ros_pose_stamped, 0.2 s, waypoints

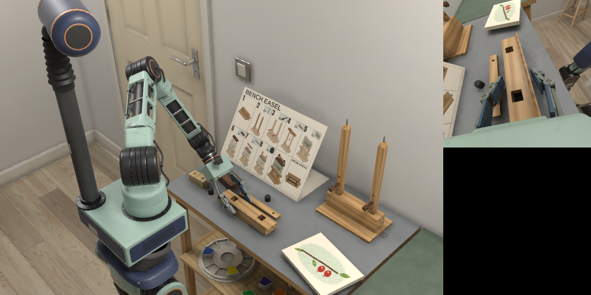R 404 -7 37, -1 -77 -64, -100 2 0, 71. Base. Camera -599 -1084 1350, 53 61 -58, 74 -68 -4
pose: {position: {x: 0.4035, y: -0.0070, z: 0.0375}, orientation: {x: 0.634, y: -0.647, z: 0.297, w: 0.300}}
gripper: {position: 0.0713}
base: {forward: 0.0000, left: 0.0000, turn_left: 0.000}

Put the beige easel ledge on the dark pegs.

pose: {position: {x: 0.4035, y: -0.0068, z: 0.0375}, orientation: {x: 0.634, y: -0.647, z: 0.297, w: 0.300}}
gripper: {position: 0.0313}
base: {forward: -0.0002, left: -0.0001, turn_left: 0.000}
